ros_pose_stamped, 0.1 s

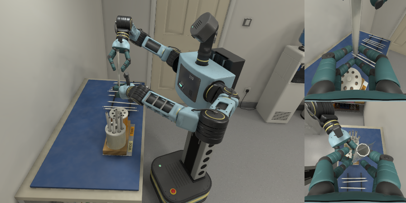R 476 -78 395, 31 57 -76, 92 -38 9, 25, tips 19 -21 131, 19 21 131, -19 21 131, -19 -20 131. L 474 -69 279, 17 -91 -38, -98 -19 0, 10, tips 19 13 131, 19 -13 131, -19 -7 131, -19 6 131. Base. Camera 668 727 795, -35 -73 -58, -92 39 7
right_pose: {position: {x: 0.4755, y: -0.0776, z: 0.3946}, orientation: {x: -0.772, y: -0.532, z: -0.309, w: 0.157}}
right_gripper: {position: 0.0250}
right_thumb: {thumb_x: 0.0185, thumb_y: -0.0205, thumb_z: 0.1310}
right_index: {index_x: 0.0186, index_y: 0.0207, index_z: 0.1310}
right_middle: {middle_x: -0.0186, middle_y: 0.0208, middle_z: 0.1310}
right_ring: {ring_x: -0.0186, ring_y: -0.0204, ring_z: 0.1312}
left_pose: {position: {x: 0.4743, y: -0.0691, z: 0.2793}, orientation: {x: 0.640, y: -0.531, z: 0.429, w: 0.354}}
left_gripper: {position: 0.0104}
left_thumb: {thumb_x: 0.0186, thumb_y: 0.0134, thumb_z: 0.1312}
left_index: {index_x: 0.0186, index_y: -0.0131, index_z: 0.1314}
left_middle: {middle_x: -0.0186, middle_y: -0.0070, middle_z: 0.1308}
left_ring: {ring_x: -0.0186, ring_y: 0.0060, ring_z: 0.1307}
base: {forward: 0.0000, left: 0.0000, turn_left: 0.000}

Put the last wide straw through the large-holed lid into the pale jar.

right_pose: {position: {x: 0.4742, y: -0.0831, z: 0.4158}, orientation: {x: -0.746, y: -0.510, z: -0.373, w: 0.212}}
right_gripper: {position: 0.0248}
right_thumb: {thumb_x: 0.0185, thumb_y: -0.0206, thumb_z: 0.1310}
right_index: {index_x: 0.0186, index_y: 0.0208, index_z: 0.1309}
right_middle: {middle_x: -0.0186, middle_y: 0.0208, middle_z: 0.1313}
right_ring: {ring_x: -0.0186, ring_y: -0.0205, ring_z: 0.1311}
left_pose: {position: {x: 0.4744, y: -0.0690, z: 0.2792}, orientation: {x: 0.640, y: -0.531, z: 0.429, w: 0.354}}
left_gripper: {position: 0.0000}
left_thumb: {thumb_x: 0.0185, thumb_y: 0.0097, thumb_z: 0.1301}
left_index: {index_x: 0.0186, index_y: -0.0067, index_z: 0.1293}
left_middle: {middle_x: -0.0186, middle_y: -0.0030, middle_z: 0.1294}
left_ring: {ring_x: -0.0186, ring_y: 0.0016, ring_z: 0.1296}
base: {forward: 0.0000, left: 0.0001, turn_left: 0.000}
